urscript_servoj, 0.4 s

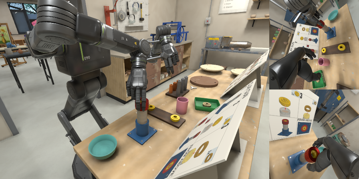R joints 108 12 -113 99 80 -99 143, 466 -81 965, 0 -1 -100, 50 -86 1, 66, tips 14 6 124, 24 87 125, 6 87 125, -10 40 64, -22 39 58. L joints 47 47 -25 120 69 -87 -19, 454 213 1023, 26 14 -96, -48 88 0, 58, tips 15 -10 124, 24 -83 125, 6 -83 125, -10 -40 66, -22 -39 60. Torso joints 303. Base. Camera 739 -473 1247, -56 71 -42, 80 60 -4
servoj([1.8790, 0.2162, -1.9692, 1.7213, 1.4013, -1.7271, 2.4959]) # right
rq_move(80) # right
set_thumb([0.014, 0.006, 0.124]) # right
set_index([0.024, 0.087, 0.125]) # right
set_middle([0.006, 0.087, 0.125]) # right
set_ring([-0.010, 0.040, 0.064]) # right
set_little([-0.022, 0.039, 0.058]) # right
servoj([0.8245, 0.8270, -0.4370, 2.0895, 1.1957, -1.5240, -0.3322]) # left
rq_move(100) # left
set_thumb([0.015, -0.010, 0.124]) # left
set_index([0.024, -0.083, 0.125]) # left
set_middle([0.006, -0.083, 0.125]) # left
set_ring([-0.010, -0.040, 0.066]) # left
set_little([-0.022, -0.039, 0.060]) # left
set_torso([0.303])
set_base([0.000, 0.000, 0.0000])

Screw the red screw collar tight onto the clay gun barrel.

servoj([1.9347, 0.2589, -1.9476, 1.7877, 1.3808, -1.7077, 2.3929]) # right
rq_move(79) # right
set_thumb([0.015, 0.006, 0.124]) # right
set_index([0.024, 0.088, 0.125]) # right
set_ring([-0.010, 0.040, 0.066]) # right
set_little([-0.021, 0.040, 0.058]) # right
servoj([0.8258, 0.8270, -0.4367, 2.0902, 1.1964, -1.5253, -0.3313]) # left
rq_move(101) # left
set_little([-0.021, -0.040, 0.059]) # left
set_base([0.000, 0.000, 0.0003])
